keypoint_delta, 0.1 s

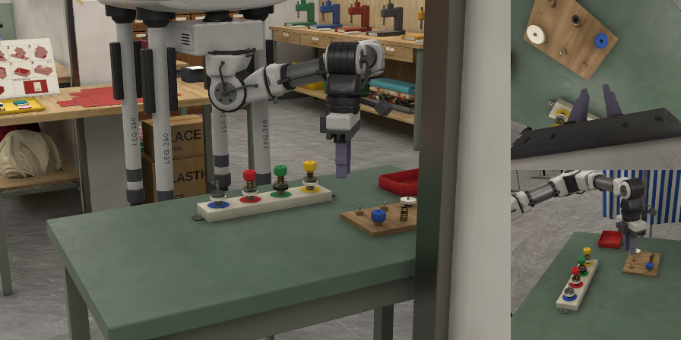R 168 386 1377, 0 100 0, -31 0 -95, 27. Base. Camera 500, -1 27 96, 100 3 0

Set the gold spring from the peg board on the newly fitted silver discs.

R552507487501500499501500499 B500500500
